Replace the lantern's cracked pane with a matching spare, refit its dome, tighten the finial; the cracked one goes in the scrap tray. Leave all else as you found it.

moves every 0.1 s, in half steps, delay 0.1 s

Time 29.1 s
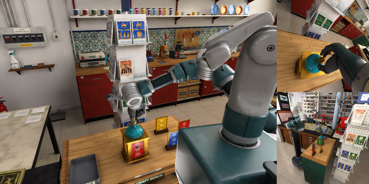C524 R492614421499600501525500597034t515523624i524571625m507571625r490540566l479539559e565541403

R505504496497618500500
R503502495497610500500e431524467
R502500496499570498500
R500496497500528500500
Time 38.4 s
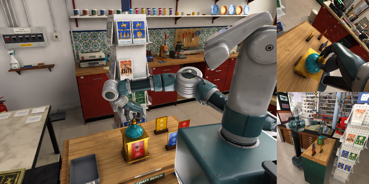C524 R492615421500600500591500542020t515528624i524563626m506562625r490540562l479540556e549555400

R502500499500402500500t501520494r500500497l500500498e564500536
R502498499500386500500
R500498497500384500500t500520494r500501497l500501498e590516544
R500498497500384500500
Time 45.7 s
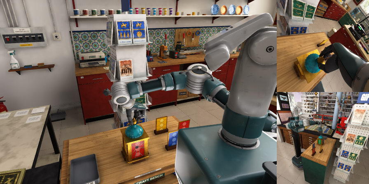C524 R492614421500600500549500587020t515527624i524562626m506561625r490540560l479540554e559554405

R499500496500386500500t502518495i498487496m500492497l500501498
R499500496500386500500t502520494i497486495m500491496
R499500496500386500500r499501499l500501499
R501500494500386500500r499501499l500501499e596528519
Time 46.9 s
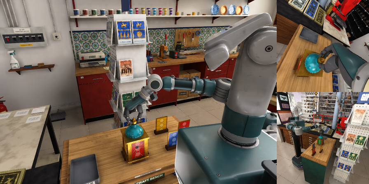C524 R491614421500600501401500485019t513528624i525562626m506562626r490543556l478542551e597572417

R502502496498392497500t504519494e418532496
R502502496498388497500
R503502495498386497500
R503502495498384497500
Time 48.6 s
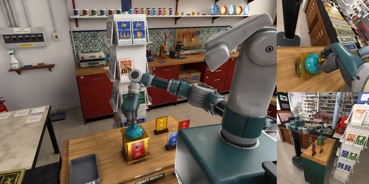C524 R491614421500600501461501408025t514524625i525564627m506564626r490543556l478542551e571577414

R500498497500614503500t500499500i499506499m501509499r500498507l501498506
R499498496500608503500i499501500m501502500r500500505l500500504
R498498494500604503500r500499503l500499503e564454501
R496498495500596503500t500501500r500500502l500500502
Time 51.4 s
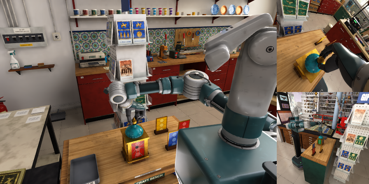C524 R492614421500600500568500573023t515526625i525564626m507564626r490540566l479539560e557560406

Rt501510498i499493498m500497498r500500499l500500499
Rt501516496i499490498m499495497r500500497l500500497
R500498497500498500500t502517496m499495497
R500498497500484500500m499494498r500500497
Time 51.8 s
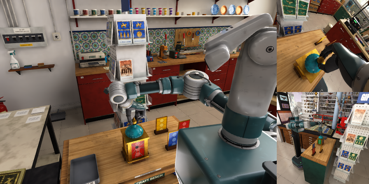C524 R492614421500600500568500573021t515527624i524563626m506562625r490540564l479539558e557560406

R500498500500464500500t501515496r500500497l501501498
R500500500500432500500i498490497l501501498
R500500500500404500500r500500497l501501498e573480524
R499498498500390500500r500500497l500500498
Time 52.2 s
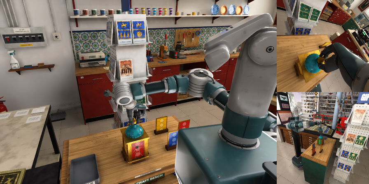C524 R492614421500600500540500592020t514527624i524563626m506561625r490540561l479540555e562559408

R500498497500388500500
R499500496500388500500r500501497l500500498e601510525
R499500496500388500500t502517495i498489496m500494497l500501498
R499500496500388500500t502518495i498488497m500493497
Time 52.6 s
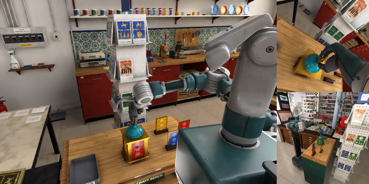C524 R492614421500600500462500593020t514528624i524564626m506561625r490541558l479540553e581558414

R499500496500392500500t502520494i498486496m500491496r499501499l500501498e577530511
R499500496500398500500e555520505
R498500494499404498500r500501499
R499500493497408500500r500502499
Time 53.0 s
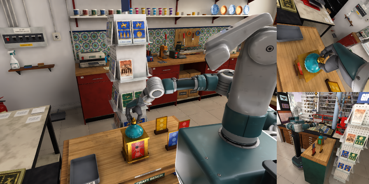C524 R492614421500600501409500542019t514529624i524564626m506562625r490542557l478542551e596562416

R501498494497410500500
R501498494497410500500e481546505
R501498494499404498500
R501496494499396498500
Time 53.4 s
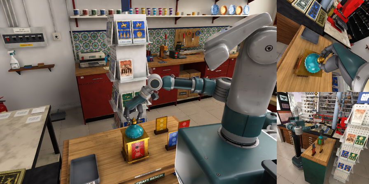C524 R491614421499600501402500480019t514529624i524564626m505562625r490543556l478542551e597571417

R502494493498390497500
R502494493498386497500e390512487
R502494493499386498500
R502492493499386498500
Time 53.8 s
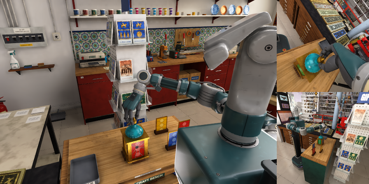C524 R491613421499600501444500417019t514529624i524564626m505562625r490543556l478542551e580577416

R503492495499406498500
R503492495500432497500e419450465
R505494496502448499500t503518495i498487496m500493497e438456470
R503496498502452499500t504515496i498490496m501495498
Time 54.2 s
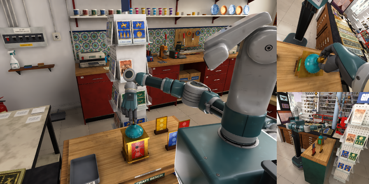C524 R491613421500600500500500400019t513528624i524563626m506561625r490543556l478542551e560573409

R502500496500456500500t504514496e448478469
R500502497500474500500
R502500499502490499500i498490497m500496498
hold
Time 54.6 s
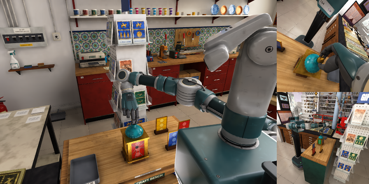C524 R491612421500600500525500403020t514527624i525563625m507561625r490543556l478542551e551567404

hold
R503482498500502500500e498480494
R507466499500504500500e501466494
R519466505501508502500t503516496m500495499e520474510
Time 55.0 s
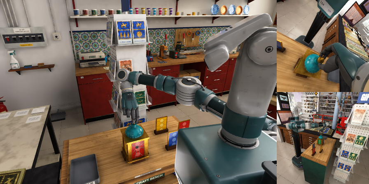C524 R491610421500600500524500403020t514527624i525563626m507561625r490543556l478542551e550566403

R535484513500514500500t503515496e544496524
R555510528500522500500t503517495i497489496
R567530534500530500500t503519495i497487496m499493497
R569544533498536501500t503521494
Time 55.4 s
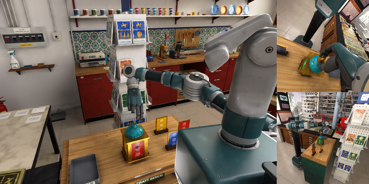C524 R499609425500600500513500401020t515527624i524563626m507561625r490543556l478542551e559563408

R563550529498538501500
R555554525500540500500t502517495i498487496m500495498e587540526
R548554523500540500500t502515496i498488496
R544556521500540500500t502514496m500496498
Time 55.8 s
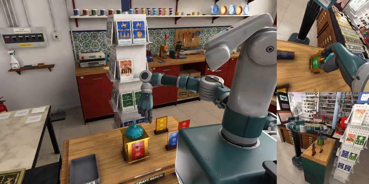C524 R512620432500600500485500401019t515528624i525564626m506561625r490543556l478542551e579569415

R540558519500538500500t502515496m500495498
R536560517500538500500t502514496m500496498
R534564517500538500500i498489497m500496499e558530503
R532570515500540500500e557528498
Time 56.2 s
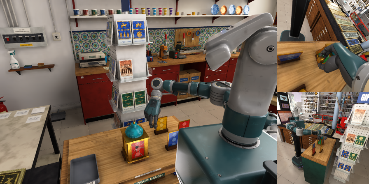C524 R520632436500600499459499409020t514527624i525563626m506561625r490543556l478542551e593576417

R528574513501540502500t503517495i497488496m500495498
R524582511502538499500t503519495i497487496m500494498
R520586510502536499500t503520494i497486495m500493497
R512582506500530500500e521540494
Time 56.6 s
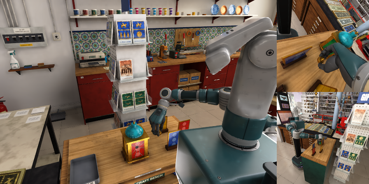C524 R526648439500600500435500424020t514528624i524563626m506561625r490543556l478542551e604583417

R507570502501522502500
R502552499501512502500
R500540497
R497518500t503518495i498487496m500495498
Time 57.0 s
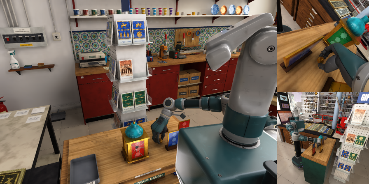C524 R528662440500600500425500433019t514528624i524563626m506561625r490543556l478542551e608590415

Rt502514497i498489497m500497499
R498498497t502516496m500496499
Rt502515496
Rt502511497i498492497m500497499
